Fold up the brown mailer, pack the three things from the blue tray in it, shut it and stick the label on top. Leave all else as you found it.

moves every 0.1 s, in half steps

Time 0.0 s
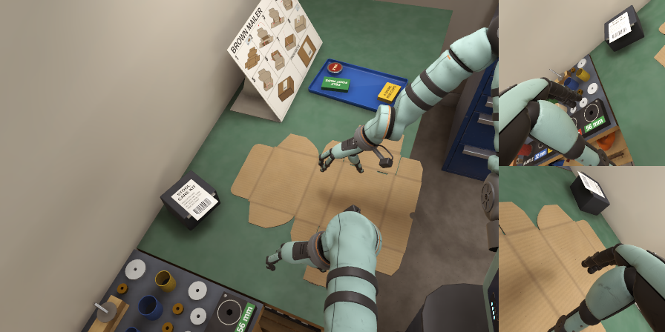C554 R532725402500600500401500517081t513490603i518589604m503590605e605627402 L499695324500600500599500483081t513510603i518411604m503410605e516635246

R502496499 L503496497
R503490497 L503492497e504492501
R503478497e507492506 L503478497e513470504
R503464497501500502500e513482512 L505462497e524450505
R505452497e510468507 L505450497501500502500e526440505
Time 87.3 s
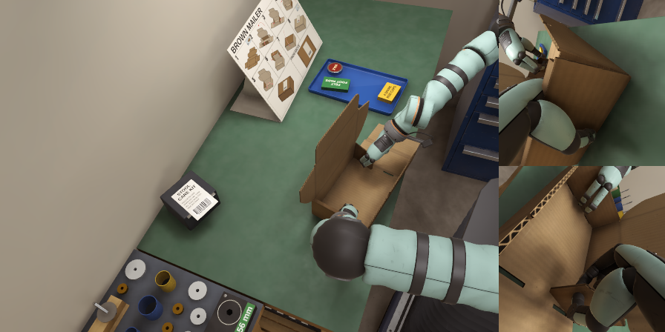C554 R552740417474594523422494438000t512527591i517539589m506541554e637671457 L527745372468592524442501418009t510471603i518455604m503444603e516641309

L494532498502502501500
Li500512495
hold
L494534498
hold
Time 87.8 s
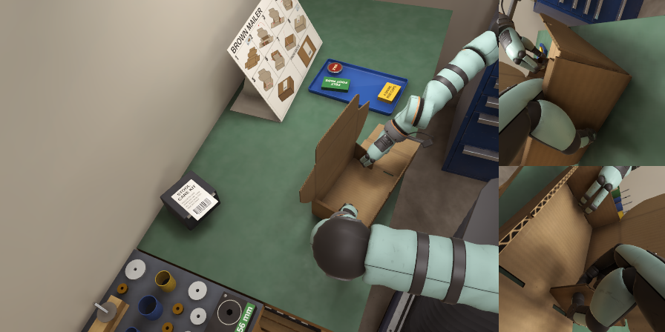C554 R552740417474594523422494438000t512527591i517539589m506541554e637671457 L527745372468592524442501418009t510471603i519455604m503444603e516641309

L497536497
hold
R494500500500500500500 L494502500500500500500
hold
hold
L501504498
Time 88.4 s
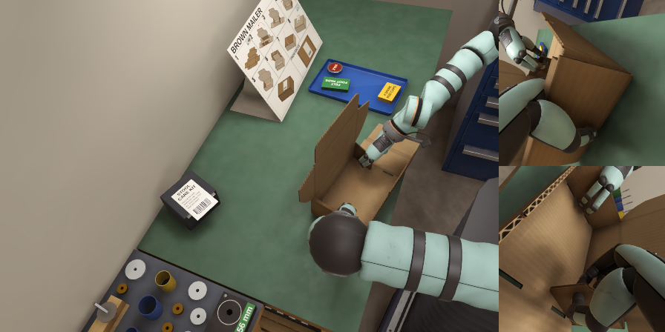C554 R552740416474594523422494437000t513527591i517539589m506541554e637671458 L526744373468592523443501418008t512470603i520454604m503444603e516640310

hold
hold
R500502500 L501504498
L503504497t504476489i497516492m500502500
L504504495502502499500t504475488
L504502495t505473487i498519491m500504499
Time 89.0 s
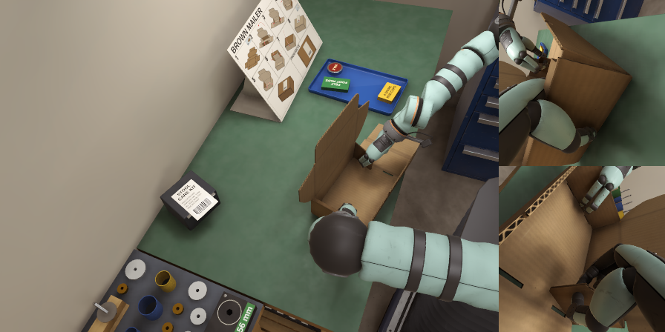C554 R552740417474594523422494438000t513527591i517539589m506541554e637671457 L526744372468592524442501418007t511469603i516454604m503445603e516640309

L504500495502502501500
Li501520490
L503500497504504501500
hold
hold
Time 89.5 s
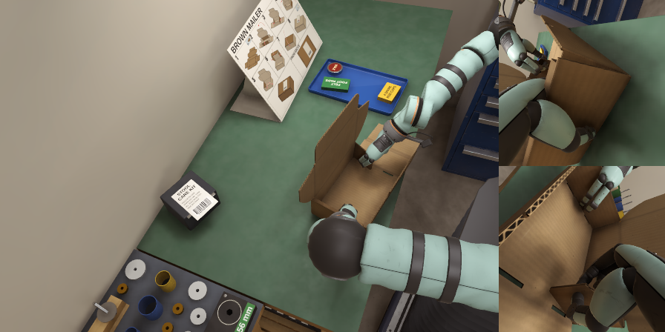C554 R552740417474594524422494438000t513527591i517539589m506541554e637672457 L526744372468592525441501419006t511469603i516453605m503448602e516640308

L503508497502500501500
L503516497
L503524497
L503528497
L502530494
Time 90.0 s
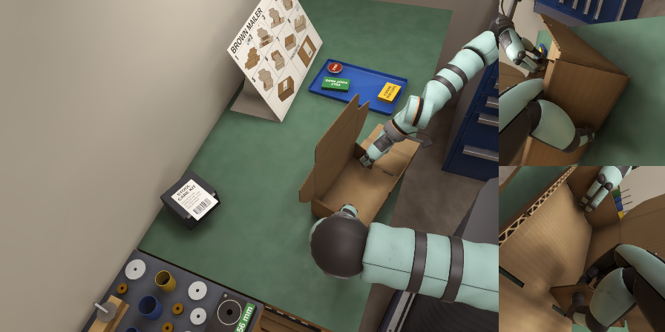C554 R552740417474594524422494438000t513527591i517539589m506541554e637671457 L527745372468592524442501418006t509470603i516455604m503448602e516641309

hold
hold
L499532496
L499534496
hold
L499536496
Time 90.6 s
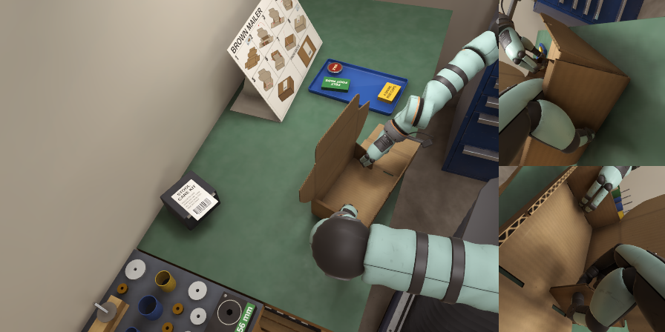C554 R552740417474594524422494438000t513527591i517539589m506541554e637671457 L527745372469592523442501418006t509470603i516455604m503448602e516641309

R496500499500500500500 L496500499500500500500
hold
hold
hold
hold
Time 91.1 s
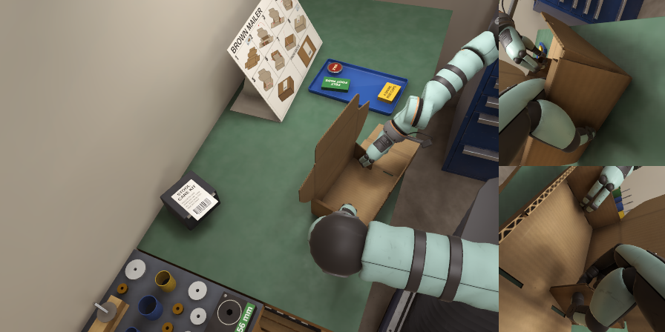C554 R552740416474594524422495438000t513527591i517539589m506541554e637672457 L526744372469592523443501418006t510469603i516454605m503448602e516640310

hold
hold
L501502498502502501500t505475489i500518492m500499501
Lt504479491i500515493m500498501
L501502498504502501500t504482493i500514494m500497501
L503500497t503484494i500513495m500497501
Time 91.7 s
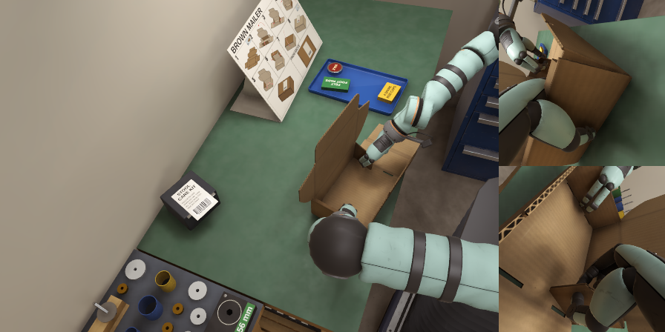C554 R552740416474594524422494438000t513527591i517539589m506541554e637672457 L526744372468592524442501418007t510469603i517453605m503446603e516640309

L503500497504502501500t503486495i500511495
L503500497503504503500m500498501
Lt502487496i499510496
hold
Rt504520488 Li499509497m500499500
L501500496t502487495
R502500501t503518490i502490492
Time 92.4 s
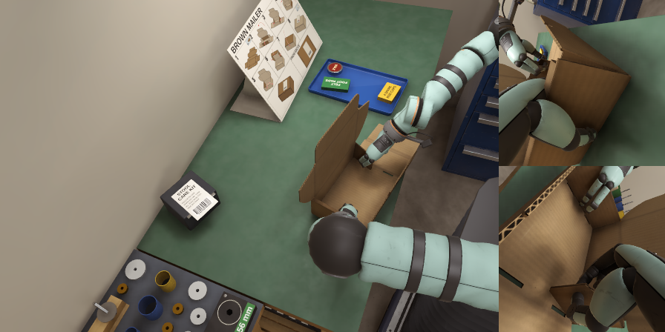C554 R552740416474594524422494438000t513527591i517539589m506541554e637672457 L526744372468591525441501419009t511470604i517454605m503443604e516640309

R506506502495500503500t503516491i502492493 L499508498t502488496
R512510503493502504500t503514493i502494495 L498516499502502501500
R510512503493502502500t503513493i501495496 L496522499502504501500
Rt504512494i501496497 L492528500t504488496i500508497
Rt505511495 L492528498502504501500
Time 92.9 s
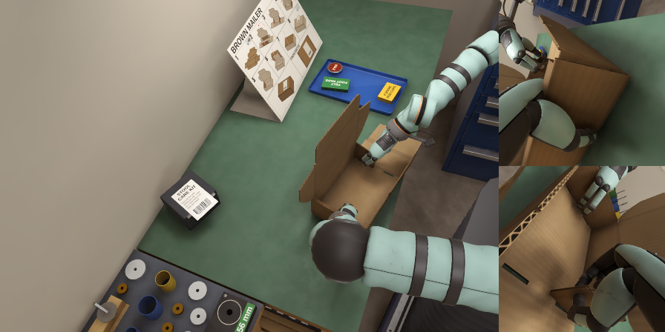C554 R554740417473594521422491438000t511527591i517538589m505541554e639672458 L526745372468591525440501420010t510471604i517455605m503443604e516642308

Ri501497498 L492528498
hold
Rt504510495i500498498
R498510499
Ri500498499
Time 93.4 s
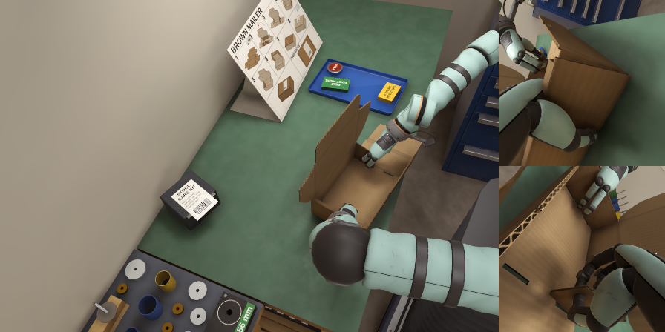C554 R554740417473594521422491438000t511527591i518538589m505541554e639672458 L526745373468591525440501420010t511472604i517455605m503443604e515642307

hold
Rt505510496i499499500
Ri499499499 L492530498
hold
hold
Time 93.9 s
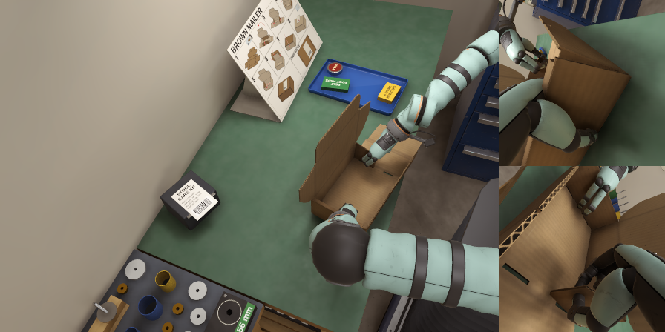C554 R554740417473594521422491438000t511527591i517538589m505541554e639672458 L526745373468591525440501420010t511472604i517455605m503443604e515642307

hold
hold
L492530498505502504500
L492528498509502507500
L490528497510502509500
L490526497509504511500e499530496
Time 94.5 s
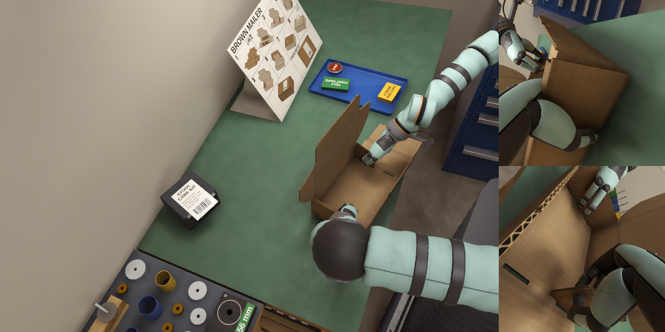C554 R554740417473594521422491438000t511527591i517538589m505541554e639672458 L526744373466590527440501420011t511472604i518456605m503443604e516641309

L492526498511504512500e497534489
L492524498513504512500e497536489
L490524497515504513500e496536484
R498510499 L492524498515504515500e496538484
L492524498513504512500e495540480
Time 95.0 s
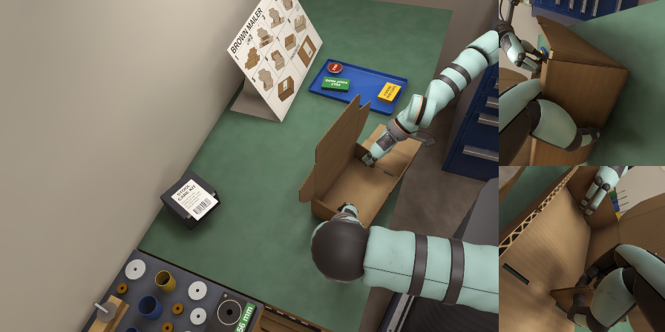C554 R554740417473594521422491438000t511527591i517538589m505541554e640672458 L526744373461587530439500421011t515472604i518455605m503443604e516642308

L493526496e495542480
Le497540482
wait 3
L493528496
L493530496
hold
hold
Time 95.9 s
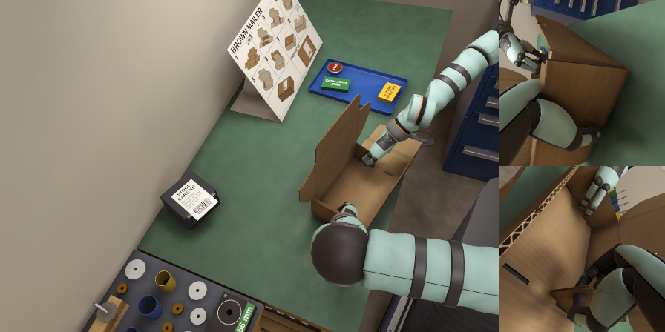C554 R554740417473594521422491438000t511527591i517538589m505541554e639672458 L526744373460587530439500420011t515473604i518456605m503443604e515643307

L493530496
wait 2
Rt502505498m500499500 L493528496
R498508499t499500500i500499500m500500501 L493526496
R499506498t500499500i500501500 L493524496
R499498498t501498500i500502501 L493520496
R496470499t501497500i499503501 L493518496
R496442501t501497500i499504501 L495516496
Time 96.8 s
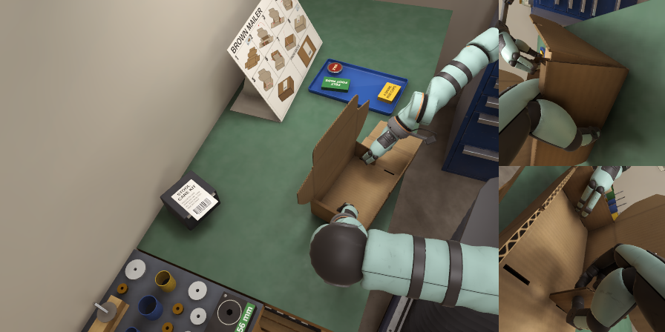C554 R554738417473594520422490438004t511524591i517540590m505541555e640670458 L526744373460586531439500421011t515472604i518455605m503443604e515642307

R498446499500504500500t502493499i498514501m500499501
R498466499498508499500t502487498i497518501m500497503
R501478498494514498500t501487501i497518501m500496505
R504482499492522498500t500488504i498516501m500498503
R507484498491532495500t500493504m500499503
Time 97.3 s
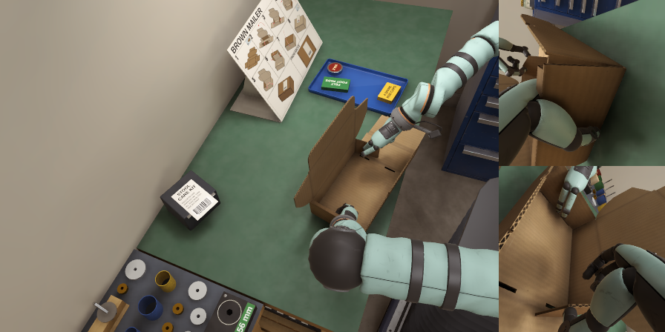C554 R554728417477595520414489451031t512508593i513564592m506538560e642667460 L525744373460585533438501421010t515472604i518455605m503443604e515643306

R507484496487540494500t500498501m500499503
R507486496485546494500t501502498
R507490496485548494500t499503497
R507492498487542494500t500504498
R507492498489538495500
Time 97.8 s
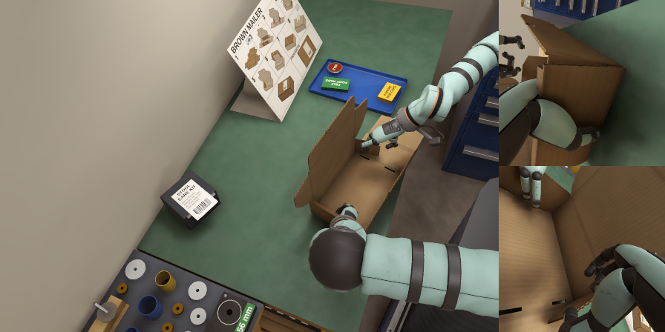C554 R557725416490599513401491491030t512510591i513567592m506537563e643674457 L525744373460585533438501422010t515472604i518455605m503443604e515643306

R507492496491536495500t501502499
R505492495490536497500e488514492
R507492498488536497500
R507492498489536495500
R507492498489536495500
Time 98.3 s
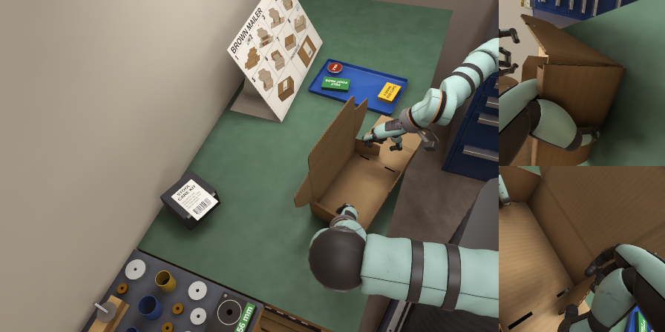C554 R560723415497600505404496527028t513511590i513567592m506537563e641678455 L525744373460585533438501422010t515472604i518455605m503443604e515643306

R507494498489536495500
R507494498489534495500
R505492497489534495500
R507492498489536495500
R507492498491536495500
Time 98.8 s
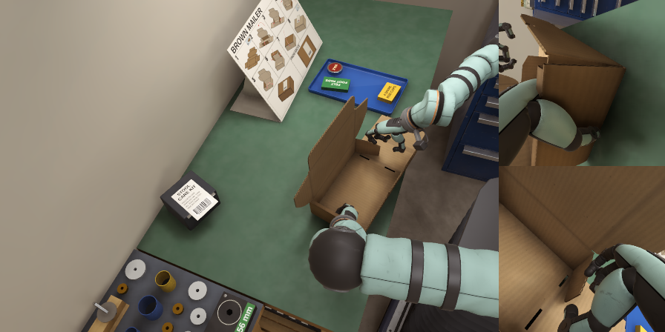C554 R562722414502600494418505558028t513511590i513567592m506537563e637682453 L525744373460585533438501422010t515472604i518455605m503443604e515643306

R507492498489536495500
R507492498489534495500
R504496499495520496500
R500498500
R498498499500500500500
hold
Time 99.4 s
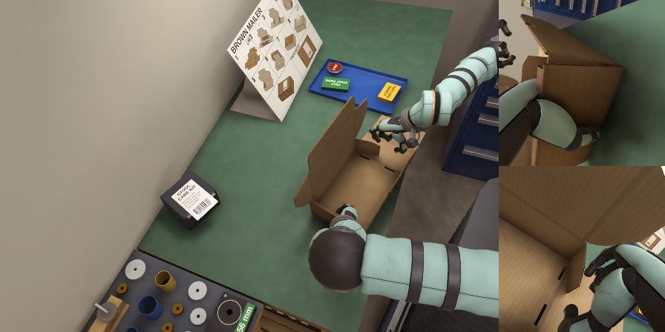C554 R563721414503599488431511572028t513511590i513567592m506537563e634683451 L525744373460585533438501422010t515472604i518455605m503443604e515643306

R500498500
Rt500497504i500506502m499501504
Rt501486509i500520504m499509518
Rt501474508i503533501m498538533
Rt500466498i504532496m499566525
Rt499471491i505521495m499564508
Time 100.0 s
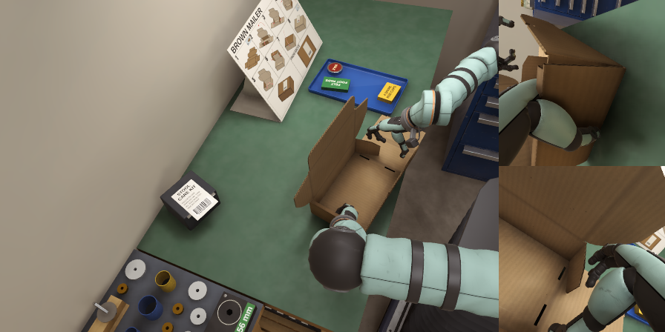C554 R563721414503599488431511572081t514487600i515599594m504570597e634683451 L525744373460585533438501422010t515472604i518455605m503443604e515643306

Ri503511496m499541494
Ri501505498
Rt500497497
Rt500499498
L498514501506498510500
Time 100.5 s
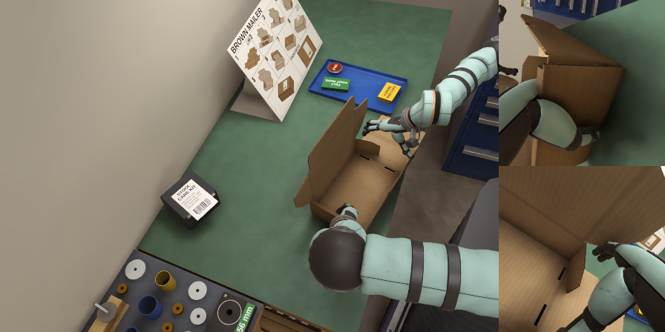C554 R563721414503599488431511572081t513469590i518610590m503610591e634683451 L525744373460585533438501422010t515472604i518455605m503443604e515643306

L497512503506494516500
L497512503505494518500
L497514503505494518500e507514525
L497514503505494520500e505518518
L496514501505494520500e506520516
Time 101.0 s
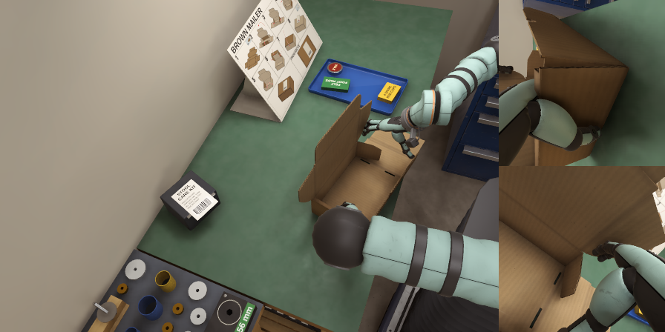C554 R563721414503599488431511572081t513469589i518610590m503610591e634683451 L525744374450582529443494418010t517472604i518455605m503443604e517640313

hold
L496514499509500513500
hold
hold
R505508495498502499500
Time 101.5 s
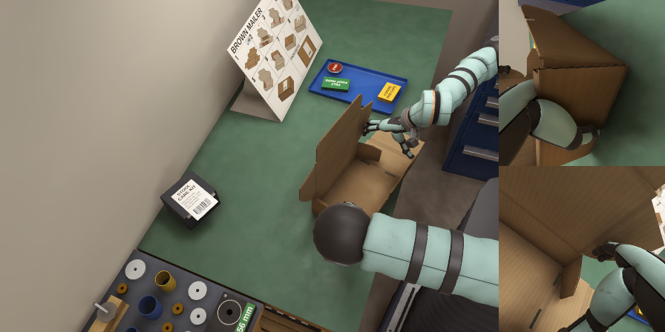C554 R563721414503599488431511572081t513469589i518610590m503610591e634683451 L525743374448581528444492418010t517471604i518454605m503443604e517640314

R510518493499504498500
R510522493497502497500
R510524493497502497500
R507526496497502497500
R503526497
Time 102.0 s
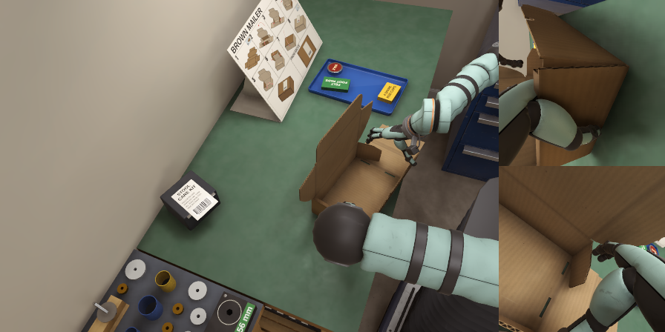C554 R566728412505599485433514573081t513469589i518610590m503610591e637686450 L525743374448581528444492418010t517471604i518454605m503443604e517640314

R501522498502500501500
R501516498507500506500
R503512497510500509500
R503512497510500509500
R501512496510500509500i501499501
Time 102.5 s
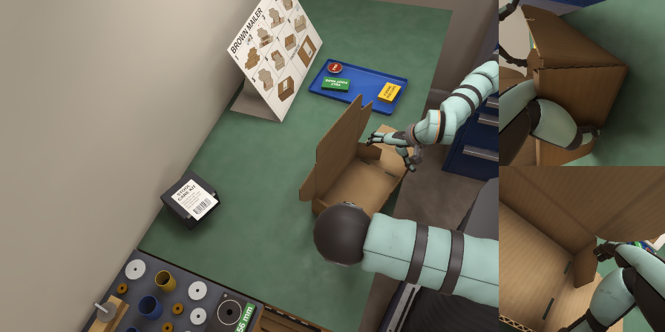C554 R566733412498600493433504574081t513469589i517611589m503610591e639690448 L525743374448581528444492418010t517471604i518454605m503443604e517640314

R501512496510500507500
R501506498505500504500i501498502
Ri501497502
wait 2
Ri500496502
R500500500t500505505i500492506m500494504
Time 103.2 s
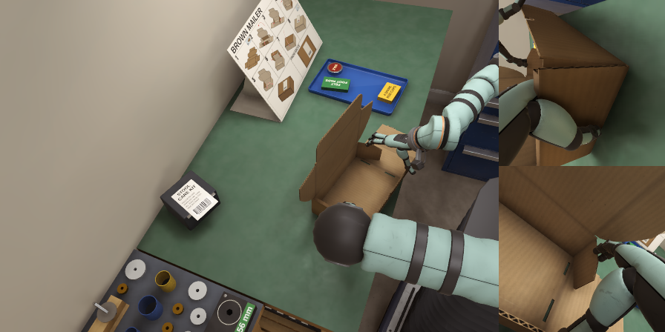C554 R566734412495600496433499574081t513469589i518611588m503610591e639691447 L525743374448581528444492418010t517471604i518454605m503443604e517640314

R497496503500502500500t500510509i500487510m500489509e495494505
R495494505m500488509
R493496504499502498500t500500501i499488509m500495504
R492496506499504498500t500496496i499492506m500496503
R494496507t500497496i499493504m500499500
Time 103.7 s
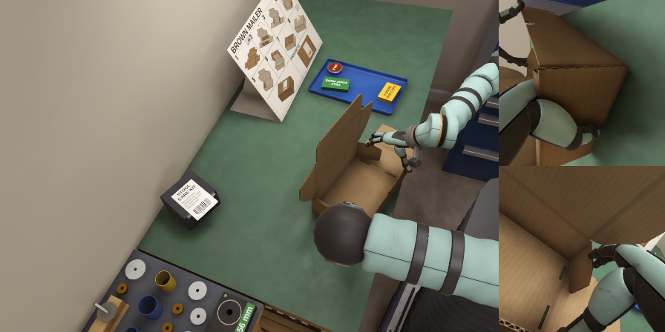C554 R565732413494600497434498576081t513471592i519603597m503599600e638690447 L525743374448581528444492418010t517471604i518454605m503443604e517640314

R495498505t500505502i499493503m500496501
Rt500507504i499494502
Rt500507504i499494502m501497501
Rt500503503i499496502m501499501
hold
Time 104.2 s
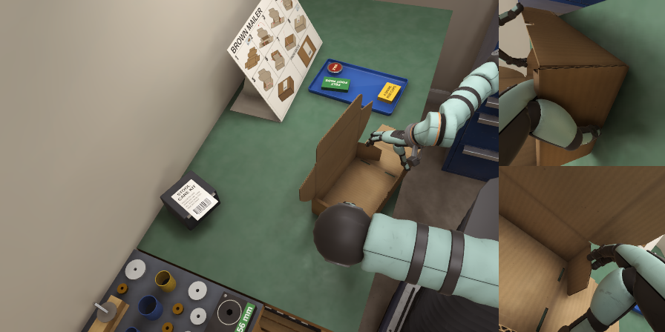C554 R564731414495600497434499575081t513474594i518600597m503597601e637690447 L525743374448581528444492418010t517471604i518454605m503443604e517640314

hold
Rt500504502i499494502m500497501
hold
L496518499
R500504500498502499500 L496524499e499538498
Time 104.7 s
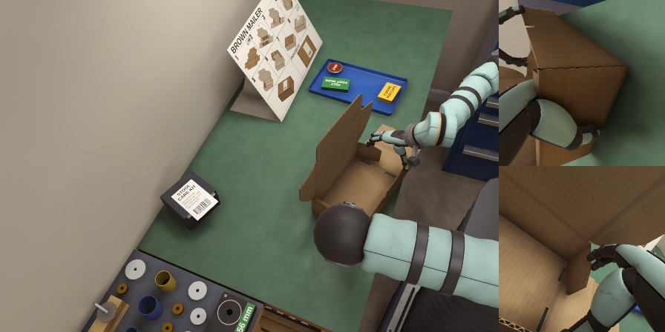C554 R564731414495600497434499575081t513477596i518599598m503595601e637690448 L525743374448581528444492418010t517471604i518454605m503443604e517640314

L496526499e498542493
L496526499
R498502501499500498500i499495503 L496526499
hold
hold
R497504503
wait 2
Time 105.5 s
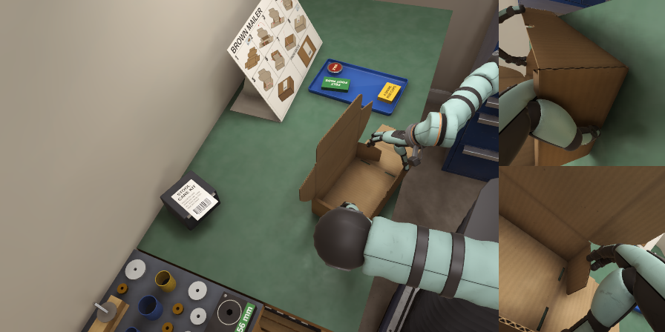C554 R564731414494600497435499576081t513478596i518599598m503595601e638690447 L525744374449581527444492418010t516471604i518454605m503443604e517641313

hold
hold
L496528499
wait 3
L494528498513500512500
L494526498516500509500
L494526498518500509500
L493524496519500507500e489558457
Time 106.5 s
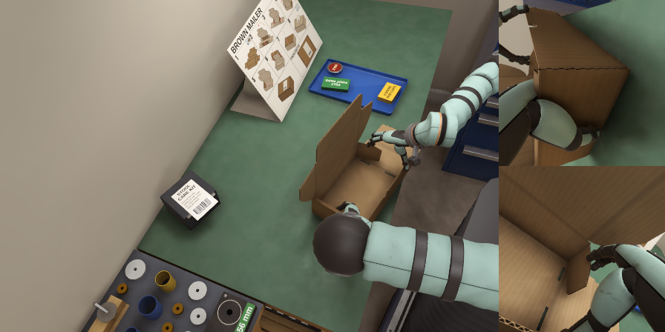C554 R564731414494600497435499576081t513478596i518599598m503595601e638690447 L525744374450582529444496417011t515472604i518455605m503443604e516642311

L493524496519502507500e489562451
L491524495519502507500e492560454
hold
L491524493
hold
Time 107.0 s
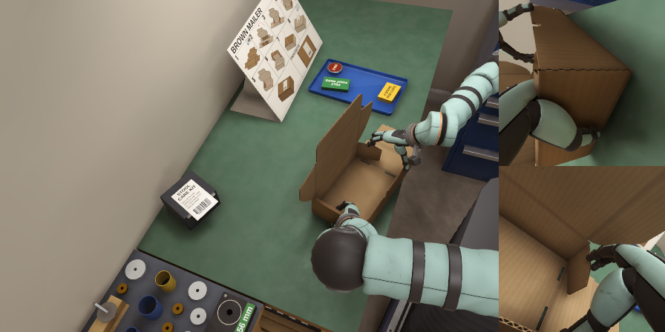C554 R565731414494600497435499576081t514478596i519599598m503595601e638690447 L525743374451582530446499416011t515473604i518455605m503443604e515645306

hold
L491526495
L491528495
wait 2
L491528493516506509500
hold
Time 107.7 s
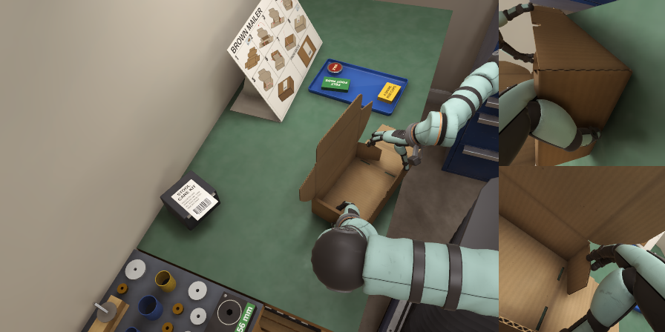C554 R565731414494600497435499576081t514478596i519599598m503595601e637690447 L526744374451582531446499416011t515473604i518456605m503443604e515645306

hold
L490526493514504510500t499483494i499508496m500501500
L490522493t501473488i499515492m500504498
L490520493511506512500t501470485i499518490m500506498
L491516493
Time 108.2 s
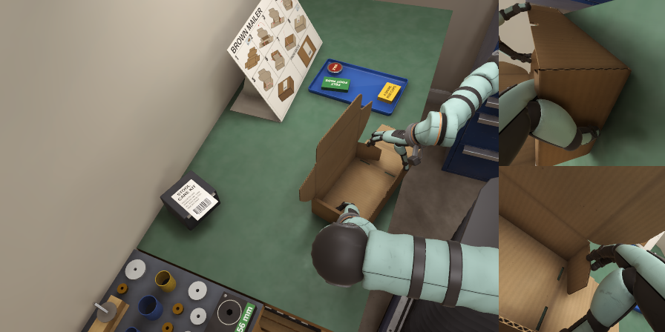C554 R564731414494600497435499576081t514478596i519599598m503595601e637690447 L525743374450582529446496416007t516470604i517455605m503447602e515644307

L491514493511506512500
L491512493511506512500
hold
hold
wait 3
L493518496
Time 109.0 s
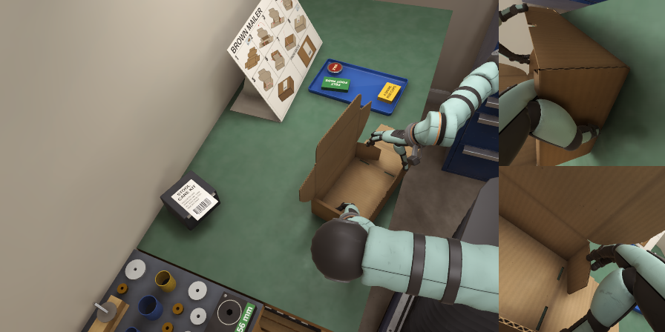C554 R564731414494600497435499576081t514478596i519599598m503595601e637690447 L525743374448581528446495416006t516470604i517454605m503449602e516643309

L493524496
hold
Rt499503502i499493504m500497502
hold
hold
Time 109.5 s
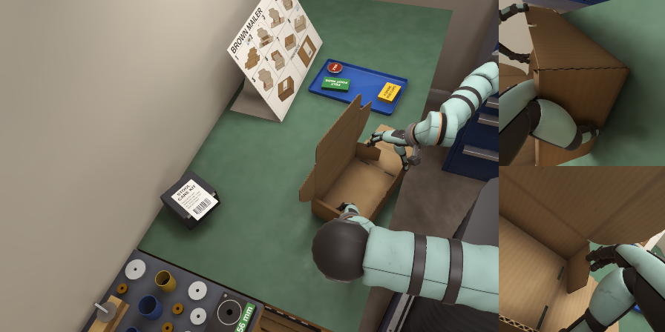C554 R564731414494600497435499576081t514479597i519599599m503594603e637690447 L525743373449581528446495416006t516470604i517454605m503449602e516643309

Rt499503501i499492503
Rt499504501m501498500
Ri498492503
Rt499501500i498494502
Rt499498499i498495502m500501500 L491524495
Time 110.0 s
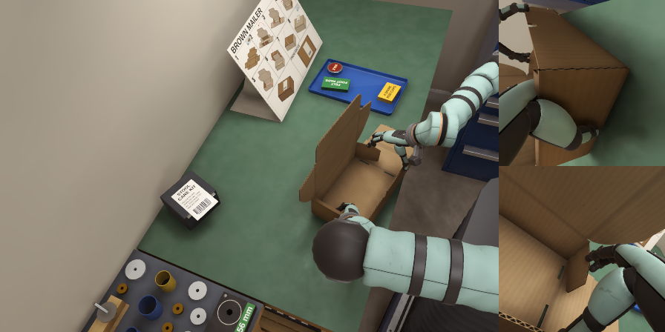C554 R565731414494600497435498576081t514481598i519598599m503592603e638690447 L525744373449581528446495416006t516470604i517454605m503449602e516643309

Rt499497498i499496501 L491526495
L491528495
Rt499500500i499496502
Rt499504502i499494503m501498500 L491528495
Rt499508504i499491504m501497501
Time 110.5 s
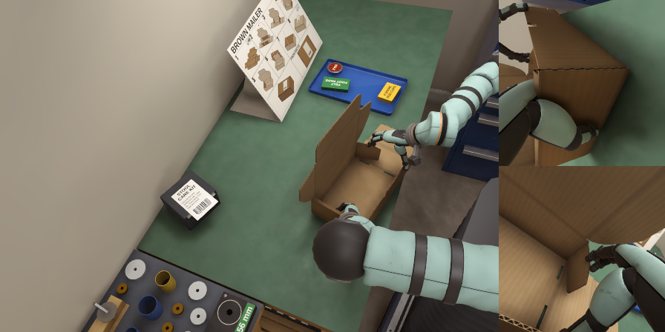C554 R565731414494600497435498576081t514480597i519598599m503593603e637690447 L525744373449582528446495416006t515470604i517454605m503449602e516643309

hold
Rm500497502
Rt500503501i498493503m500498501
Rt500501500m500499500
Rt500499499i498495502m500501500
Rt500498499i499496502 Lt501478490i500515493
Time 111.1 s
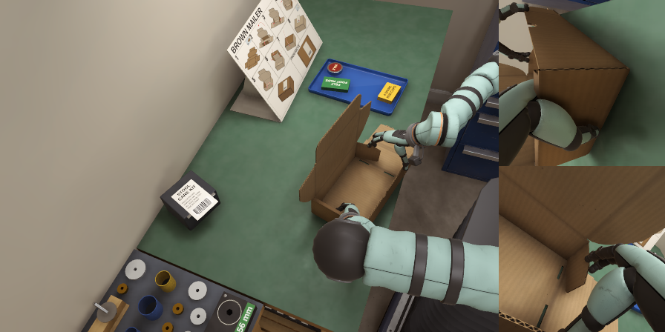C554 R565731414494600497435498576081t513481598i519597600m503591604e638690447 L525744373449582527446495416006t515470604i517454605m503449602e516643309

L491524495t500492497i500505498
Rt499499499 L491520495t500501500i501500500m500499500
Rt499499499i499497501m501501500 L491516495t500501500i501499500m500498500
L491514495t500501500i500498500m500497500
L493512494513508506500t500501500i500498500
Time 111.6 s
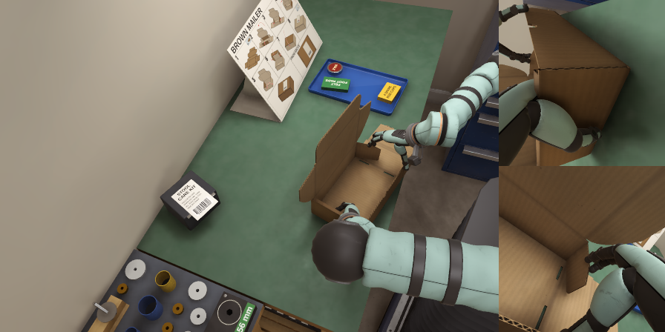C554 R564731414494600497435498576081t513478596i518596600m502592604e638690447 L525743374449581529445495416011t516473604i516452605m503447602e516644308

L493510494510510501500t500502500i500497500m500497501
L493508494509510498500t500502499m500499500
L496506493509510498500m500501500
L496502493509510496500m500503500
L498500493507510496500m500504500
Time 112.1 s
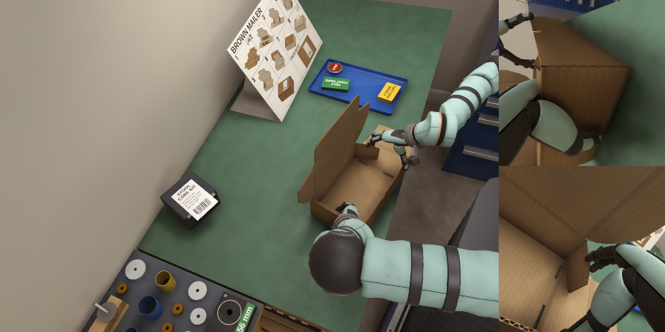C554 R564731414494600497435498576081t513478596i519597600m502593604e637690447 L525743374454582534440499420017t516477604i516449605m503446602e515645303

L497500495507508498500t499499500
Rm501499500 Lt499498500
L501502496
Lt500496500
Rt500501501i498496502m501498500 Lt500496499
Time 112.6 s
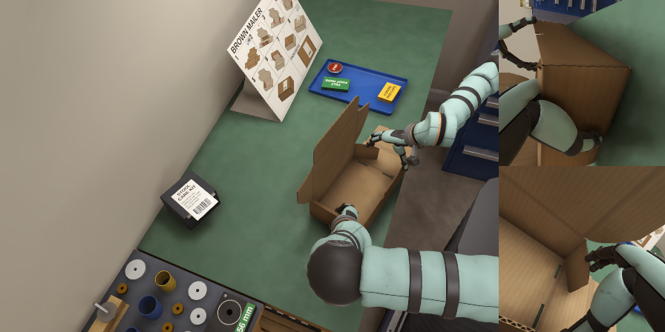C554 R564731414494600497435498576081t513478596i519597600m502594604e638690447 L525743373455582536438501421016t515478604i516449605m503449602e514646301

R501504498 Lt499499499i500496500m500497500
R501500498t499500500i498498501m501501499 L501500496502502501500t498505500i501489500m500490502
R501492498t499498499i498503498m501507496 L504494495t497506500i501489500m500489502
R501480498t498497498i498506495m501508495 L512482489t497506500m500492502
R502470499t500497498i499506495m501508494 L517466484502500501500t499504500m500496501
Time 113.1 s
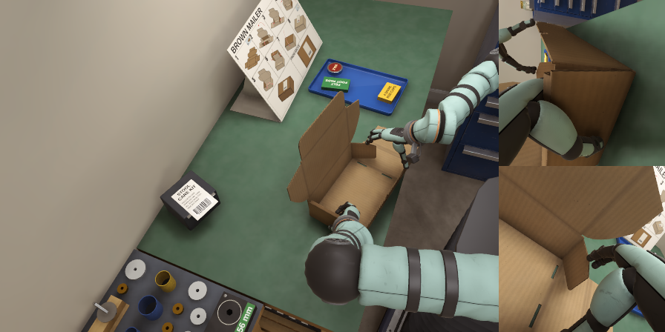C554 R564728414495600496435500576081t512476596i518601597m503600599e637690448 L526741372456582536438501422034t512484604i517437605m503439604e514644301

R503464497m500506495 L521448483i501499500m500498501
R503460497m500503497 L521436483t500500501
R502462499 L520436487501500498500
R502466501e495494505 L517444490497498495500t500499500e507450491
R500478500m500500501e492488506 L516458502493490490500e511454513
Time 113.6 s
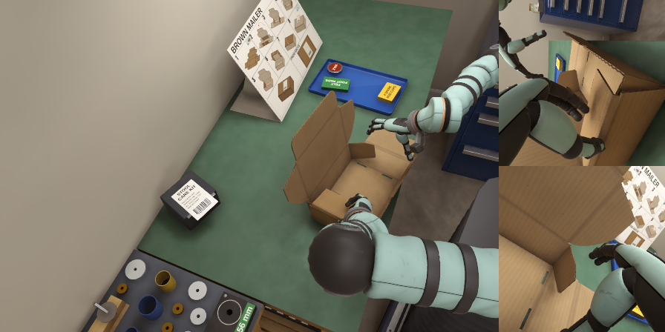C554 R564719414495600496435500576081t513475595i518604595m504604596e635687449 L531725369457584534440501420035t513485605i518436605m503437605e515629299

L515472515486484484500e515460533
L514484525481480478500
L515492529480478476500
L515492529481478478500e530468565
L513492527481478478500e535466566
